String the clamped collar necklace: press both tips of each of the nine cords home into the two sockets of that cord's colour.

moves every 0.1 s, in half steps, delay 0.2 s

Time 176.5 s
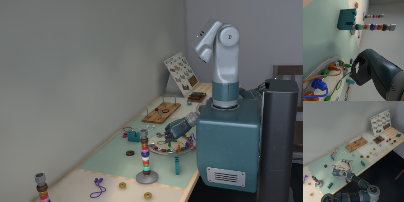C518 R510657573444567549434499425000t518540607i519551609m506545563r490543556l478542551e626596551

R488504493
R490506494
R495506497
R497508498
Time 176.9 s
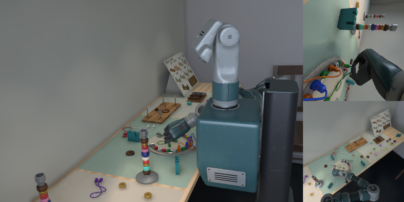C518 R509658573444567550434500425000t518540607i519551609m506545563r490543556l478542551e625594552

R497506498
R497506498
R498508499
R496514502
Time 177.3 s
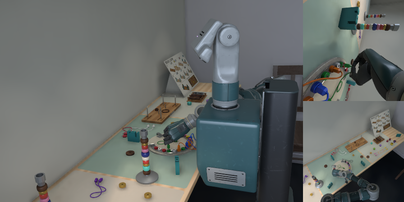C518 R509660573444567550434500425000t518540607i519551609m506545563r490543556l478542551e624595553

R495518504
R496516502
R500516500t502514491i504486489
Rt502516489i504484487
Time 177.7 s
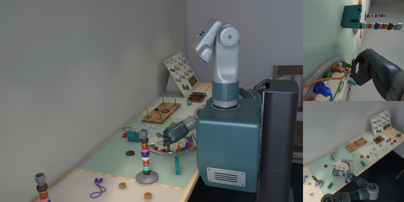C518 R508662574444566550434500425000t518540606i519551609m506545563r490543556l478542551e623596554

Rt503519487i505482485
Rt503521485i505480483
Rt504523483i506478481
R503510495t504525481i506476478
R506516494
R506524494
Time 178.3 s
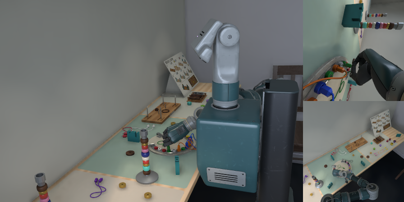C518 R508662574444566550434500425000t518540606i519551609m506545563r490543556l478542551e623597554

R504524498
R504526498
hold
R503524499
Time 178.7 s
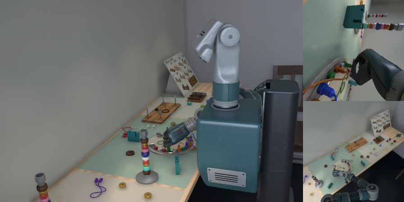C518 R509663574444566550434500425000t518541606i519551608m506545563r490543556l478542551e623598554

R502512497
R501502494t505522483i506477479
R501492494t504520485i505479481
R501484494t504518487i505481484m500500501r500499501l500500501
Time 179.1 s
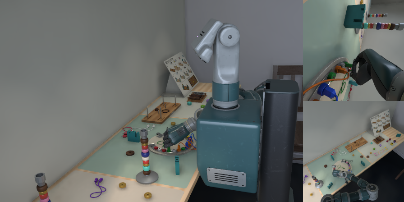C518 R508664574444566550434500425000t517542605i519551608m506545563r490543556l478542551e623598554

R498484495i505480484
Rt503517488i504481485
Rt503513492i504485489m500501499r500501499l500500499
hold
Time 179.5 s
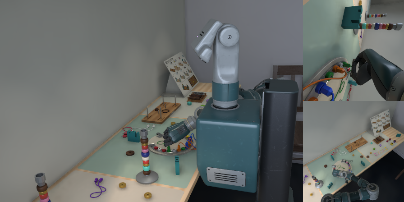C518 R509662573444567549434500425000t517542605i519551608m506545563r490543557l478542551e623596554

R499498497t503516489i504483486
Rt504518487i505481484
Rt504520485i505479481l501500500
Rt504521484
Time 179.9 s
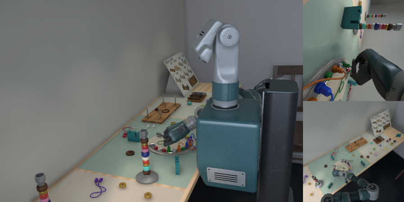C518 R509662573444567550434500425000t517542606i519550609m506546562r490543556l478542551e624596554

Rt503514490i504486487m500499503r500499502l501499501
R498500499t501500497i500501495m500499504r500498505l501498505
Rt500489501i498513499m500498510r500496507l501498508
R498498499t500486502i498514500m500499505r500498507
R499490497t500488503
R501480498498498499500t500496501i499504501m500500502r500500502l500500502
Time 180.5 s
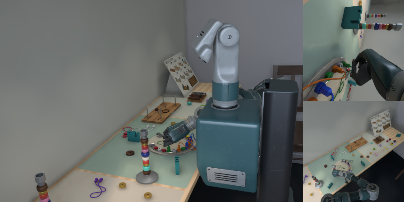C518 R509662573444566550434500425000t517540604i519554606m506544567r490541561l479540555e624596554

R501474503494496494500m500500504r500500502
R500472512491494488500m500500504
R500474521484490479500
R501478531479484472500
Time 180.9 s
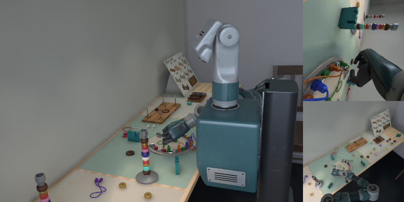C518 R509658574444568548435500424010t517529607i517565608m506543572r490540565l479539559e624596553

R501486542474480465500
R502496549470476455500
R503502552469474450500
R503506552470472447500
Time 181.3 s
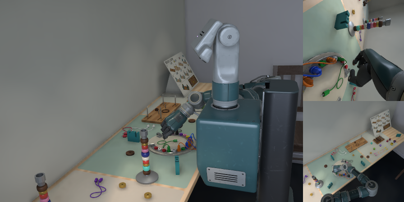C518 R510655580455583532443501418010t517529607i517565608m506543574r490540566l479539560e617594560

R504506550473474446500
R505508549477474443500
R506516547482474446500
R506522542485476450500
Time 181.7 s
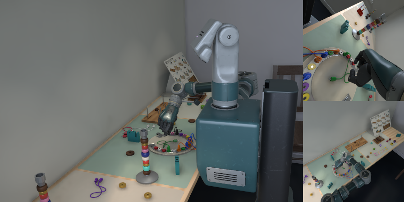C518 R512656590485599507460500408010t517529607i517565608m506543574r490540566l479539560e596592574

R506526533489482459500
R506524526494486467500
R507524516497490477500
R505520507499492486500
